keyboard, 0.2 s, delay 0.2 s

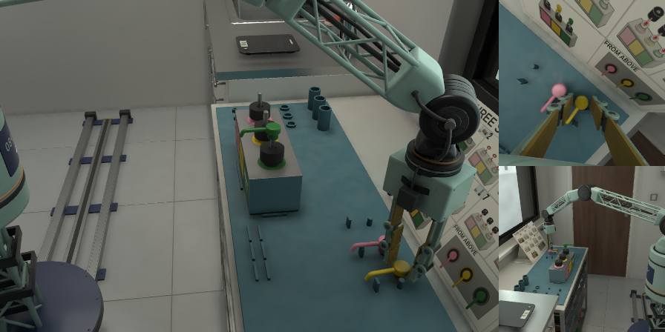R 307 667 612, 0 100 0, 64 0 -77, 46. Base. Camera 716, 0 58 81, 100 0 0

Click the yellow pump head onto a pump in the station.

-
